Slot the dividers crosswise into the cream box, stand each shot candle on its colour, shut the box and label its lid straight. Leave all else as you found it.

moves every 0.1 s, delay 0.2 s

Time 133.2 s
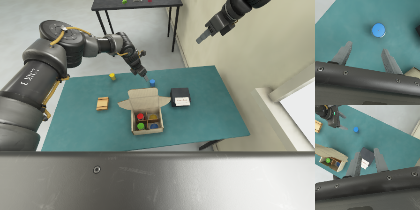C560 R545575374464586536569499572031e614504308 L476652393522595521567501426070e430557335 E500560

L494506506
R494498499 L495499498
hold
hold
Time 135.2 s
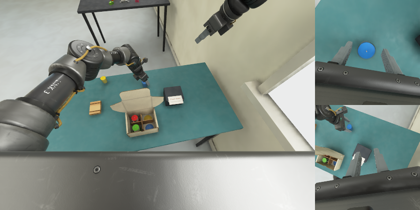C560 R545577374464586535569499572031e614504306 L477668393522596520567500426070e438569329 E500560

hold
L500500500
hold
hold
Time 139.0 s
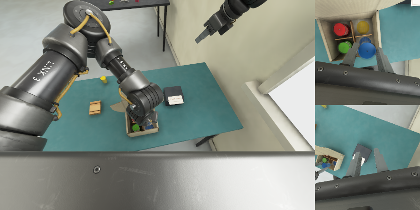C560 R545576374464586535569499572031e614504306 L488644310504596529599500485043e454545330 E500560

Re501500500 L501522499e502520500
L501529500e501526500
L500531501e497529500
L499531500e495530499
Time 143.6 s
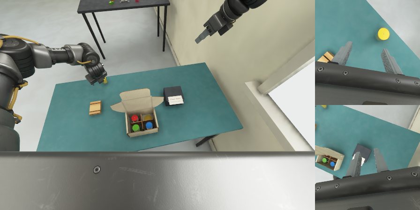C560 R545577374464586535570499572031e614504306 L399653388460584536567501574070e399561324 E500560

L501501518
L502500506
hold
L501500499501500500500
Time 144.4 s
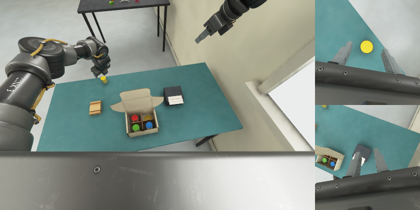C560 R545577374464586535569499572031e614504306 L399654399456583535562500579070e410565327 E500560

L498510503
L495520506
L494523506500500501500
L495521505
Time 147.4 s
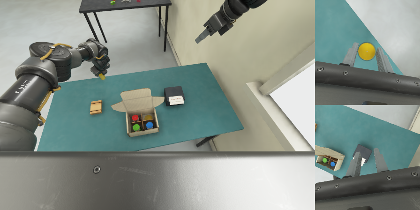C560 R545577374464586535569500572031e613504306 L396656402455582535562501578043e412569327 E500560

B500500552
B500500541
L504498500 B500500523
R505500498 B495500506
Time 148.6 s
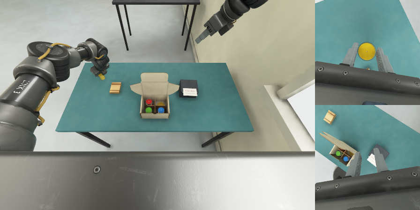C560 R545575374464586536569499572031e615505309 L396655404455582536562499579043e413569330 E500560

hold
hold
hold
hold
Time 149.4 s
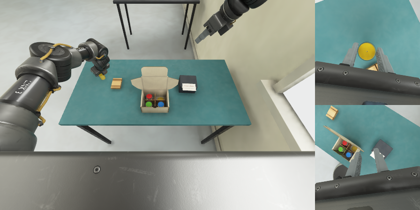C560 R545576374464586535569499572031e614505306 L396657403455582535562500579043e413569328 E500560

hold
hold
L510493490500504500500
L521488481500509500500
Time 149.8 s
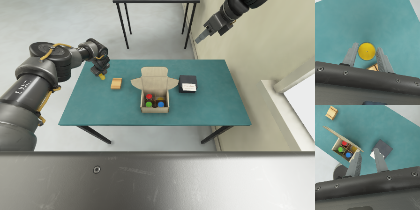C560 R545577374464586535569499572031e614504306 L396657402455582535562500579043e413569327 E500560

L530484474500513500500
L536481469500516500500
L539479467500517499500
L539479466499517499500
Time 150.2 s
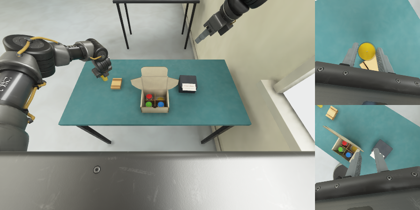C560 R545577374464587535569499572031e614504306 L408651392462582543575500566043e401559324 E500560

L539480466499517500500
L538481466500516500500e495482499
L540480466500517500500
L539480466499517500500
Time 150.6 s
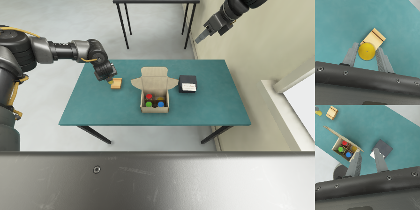C560 R545577374464586535569499572031e614504306 L424642378474582551589500546043e395551322 E500560

L540481467499517500500
L542482468500517500500
L547486472500518500500
L551491478499519500500e525494510
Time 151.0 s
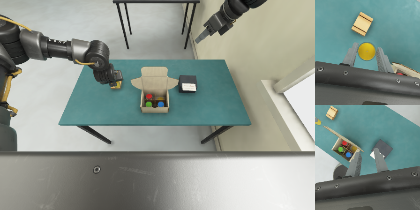C560 R545576374464586535569499572031e614504306 L441634364487582556597500522043e398546324 E500560

L554499485499519500500e528499510
L555505492500519500500e529505510
L555510499500518500500
L555512503500517500500
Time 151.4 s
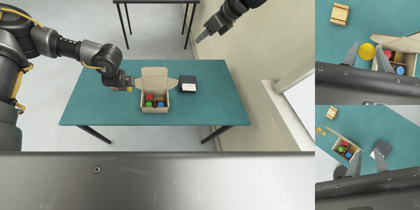C560 R545577374464586535569499572031e614505306 L464633358502582557600501495043e409545328 E500560

L554513504500517499500
L554514505500517499500
L553514505500517499500e526514502
L551513504500516500500
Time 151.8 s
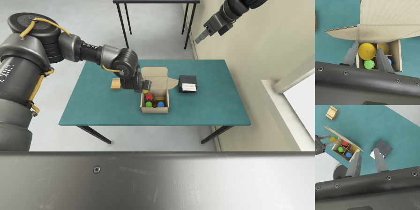C560 R545577374464586535569499572031e614505306 L487639359517583554595500470043e421553330 E500560

L542510503501513500500
L531508502500510499500
L516504502
L505500501500502499500
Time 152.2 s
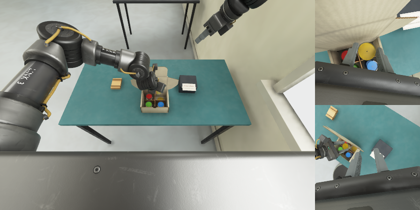C560 R545577374464586535569499572031e614504306 L505643361527583550588501452043e430557331 E500560

hold
hold
L498511500
L498523500
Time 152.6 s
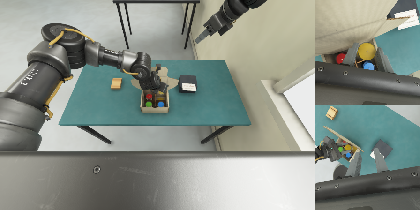C560 R545577374464586535569499572031e614505306 L507644361528582549587500450043e431558331 E500560

L498531500
L498532500
L499531500
L500528500
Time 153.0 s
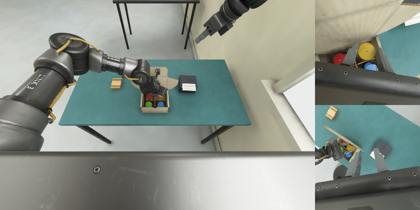C560 R545577374464586535569499572031e614505306 L506655361528583549587500450043e431566330 E500560

L500523499
L500517499
hold
L500503500500500500510
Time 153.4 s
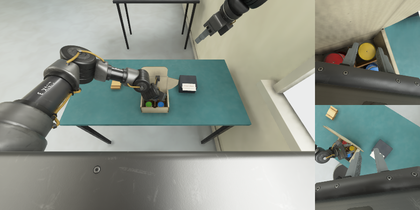C560 R545577374464586535569499572031e614505306 L506666361528582549587500450043e432574328 E500560

L500500500500500500505
hold
hold
hold
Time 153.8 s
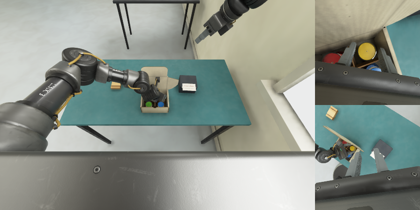C560 R545577374464586535569499572031e614505306 L506666361528582549587500450048e432574328 E500560

hold
R499514499502495503500 L500486500e501488503
R498530499505488506500 L499471499500500500482e499477505
R499544498506483509500 L497462499
R500549498507481511500 L492462498
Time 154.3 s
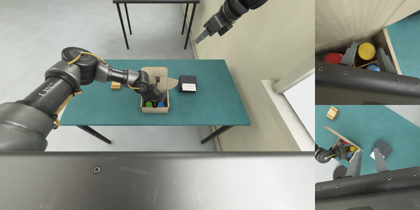C560 R545581374460585535566500575031e619510307 L507662362528582549587500450042e432569330 E500560

R498553497507480512500 L475467496
R496552496507479513500e514550504 L458476492498498501500
R495553495506479513500 L448481489494493501500
R497552495505479513500 L448484488489487500500
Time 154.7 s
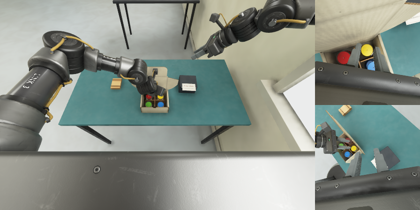C560 R544602373438574528542500591031e626531308 L498648360528583549587500451030e420559330 E500560

R499553494503479514500 L457488489483481501500e481477497
R500551495502480514500 L469492490479477501500e495478499
R501543496502484512500 L475494492477474501500
R500532496501488508500 L475495491476473502500
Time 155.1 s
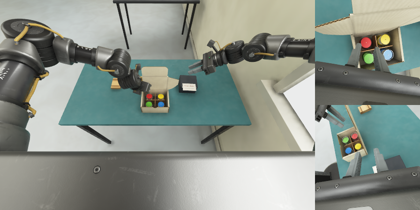C560 R543624371419559510512500599031e624553313 L480641355518591538595493470030e412550329 E500560

R498514498501494504500 L475494491477474501500
R498504498 L476493491478474500500
L478494493478474497500
L482495496478474494500
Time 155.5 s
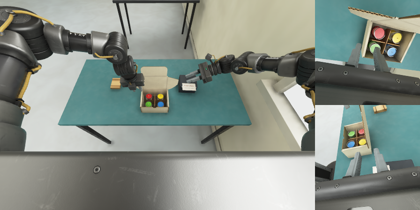C560 R543635369413550498497499600031e620561315 L469638351508599511599491512030e409546328 E500560

L484496501480475491500
L484497506481475489500
L486499510483475486500
L488499513485475484500
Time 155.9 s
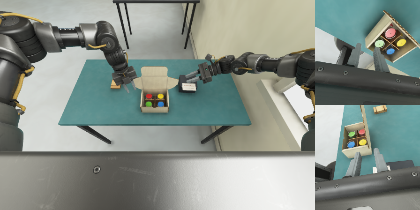C560 R543635369413550498497499600031e620561315 L461636350520597485586491551030e400550325 E500560

L489499515487475482500
L490500517488475481500
L489500518488474481500
R500500500 L489499519488475481500
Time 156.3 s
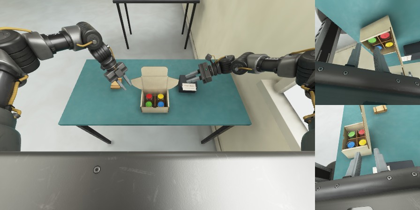C560 R543635369413550498497499600031e620561315 L456635356550584477558487581030e390560319 E500560

L489499520488475481500
L489499520489476482500
L490499517491479485500
L493499512493485488500
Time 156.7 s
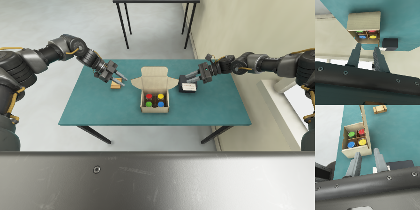C560 R543635369413550498497499600031e620561315 L452635365577562488521493598030e383572312 E500560

L496499506496492493500
L500499502499497498500
L501500500
hold
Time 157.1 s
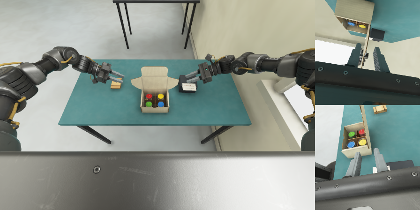C560 R543635369413550498497499600031e620561315 L449635369587550499502500600030e380577309 E500560

R498501500 L501501500
R489507500 L508504499
R479513501 L516509499
R475516501500499500500 L521512500
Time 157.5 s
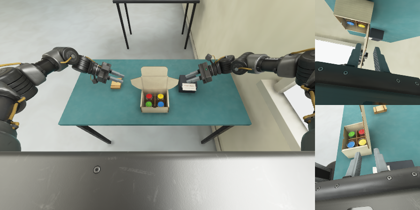C560 R542635369413550498497499600031e619562315 L449635369586550499502499600030e380578309 E500560

R474515500 L521513501
R476514500 L521513500
R480512499500501500470e485509507 L520511499
R488506499 L517509499
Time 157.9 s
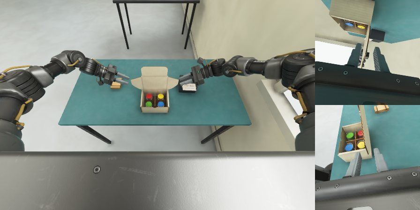C560 R532642369413550497496499600031e612568319 L458640369586550499502499600030e385582310 E500560

L514508499
R500500500 L509505499
hold
hold
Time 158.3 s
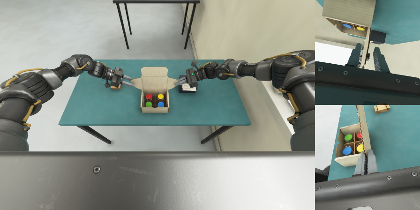C560 R527645369413550498497499600003e610569320 L465645369586550499502499600030e389585311 E500560

L499500500500500499470
hold
L500500500500500500500
hold
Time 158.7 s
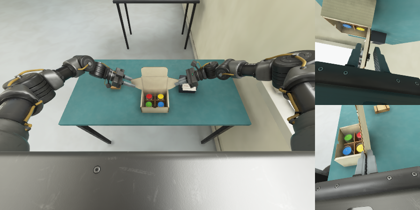C560 R527645369413550498497499600002e610569320 L465645369587550499502499600027e389585311 E500560

hold
hold
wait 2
R500500498500504500506 L501500498500495500506
R500500496500509500500 L501500496500490500500
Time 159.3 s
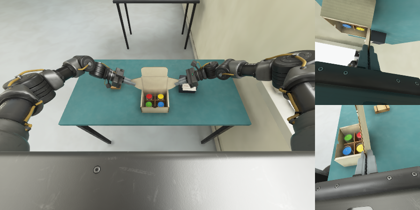C560 R527645369413550498497499600002e610569320 L465645369587550499502499600002e389585311 E500560

R499500494500513501500 L501500493500488500500e477513475
R499500494500514501500 L501500493500487500500
R499500494500515501500 L502500494500485499500
R498500494500517501500 L503500494500483499500
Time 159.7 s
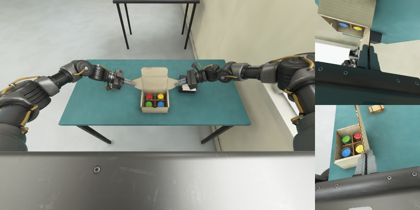C560 R527645368414550511511499599003e617570316 L465645367586550512487499599002e380591302 E500560

R498500492500518501500 L503500493500482499500
R497500492500520501500 L504500492500480499500
R495500492501523501500e508511490 L506500491501478499500
R494501491502525501500 L507500490502476499500
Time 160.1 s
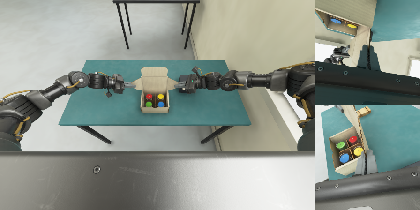C560 R527645365419549532536499593003e624573309 L466645364580550533462499593003e374598290 E500560

R492501490504526502500 L508501489504474498500
R491502490505527502500 L509502489506473497500
R490502490507529503500 L511502489508472497500e524545468
R488501490508529504500 L512502490508471496500
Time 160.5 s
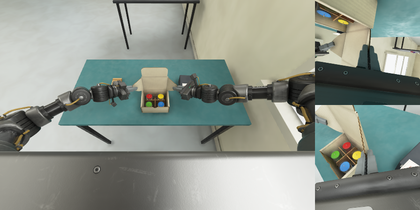C560 R524645361437546562568496573003e623584305 L468645360562547563430496572003e375610277 E500560

R487502491507529505506e448585471 L513503491507471495500
R487504492507529505500e432592456 L513504492507472495500
R488505493508529506500e417586445 L513506492507472495506
R489505493509528506500e413567443 L512507492508473495500
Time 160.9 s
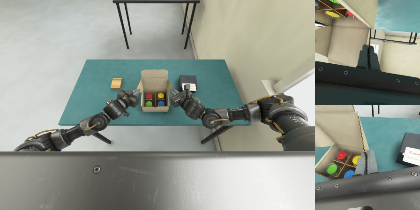C560 R520646357467537587593495537003e603617294 L472646356531537587407495535003e398633262 E500560

R492507493508524505500e425546447 L510508492507477495500
R494507493507518504500e443528456 L508508493506483496500
R497509494504510503500e468515469 L505510494504491497500
R499511494e486509479 L503513493
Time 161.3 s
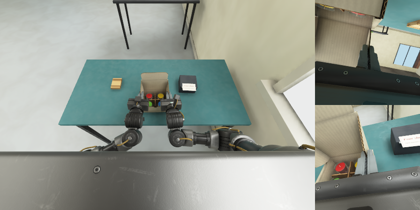C560 R516648354498526597600501502003e573638273 L477648354500526597400500500003e428643253 E500560

R501511495e497505486 L501513494499500499500
R501511496500501500500e498504488 L501512496
R501510497e497503489 L501511497499500499500
R500508498e497503489 L501509497
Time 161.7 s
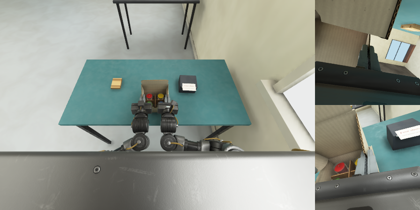C560 R515653352503523597600503496003e570640266 L477653351495523597400503495003e430644250 E500560

R500507499499500500500e497503490 L501508498
R501505499e498503491 L501506499
R501503500e498502495 L501504500
hold
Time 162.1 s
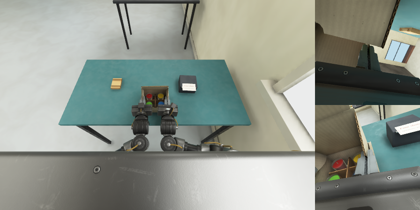C560 R515656351502523597600504497003e570642262 L477656350495523597400503494003e430644249 E500560

hold
R500501501499501500513
hold
hold
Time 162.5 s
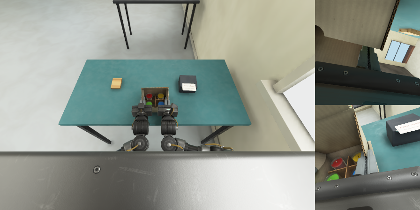C560 R515656350502523597600504497003e570642261 L477656350495523597400503494003e430644249 E500560

hold
R500499499
R499497489e497503484
R499494478500499500496e496506468
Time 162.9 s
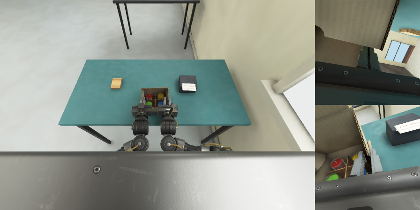C560 R515656350503524597600504496016e569642261 L477656350495523597400503494003e430644249 E500560

R503488475499493498500e513506465
R508482479497485496500e538501478
R513477487495477494497
R515474493494472493500
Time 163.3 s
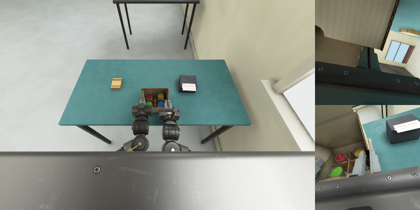C560 R517651341494527596600501506012e576644249 L478656350496523597400503495003e430644250 E500560

R516474496493470492497
R515474496493469492500
R511476498493471492500
R508479501493474492500
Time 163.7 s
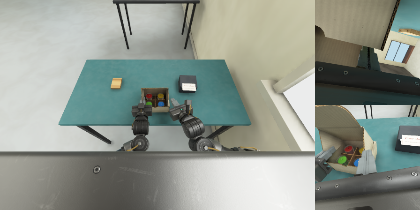C560 R522640338458537583588493547000e612629263 L477656350495524597400503494003e430644249 E500560

R504480506493474492500
R499482510492474492500
R496482513492474492500e509429550
R495479515491472491500e498439545
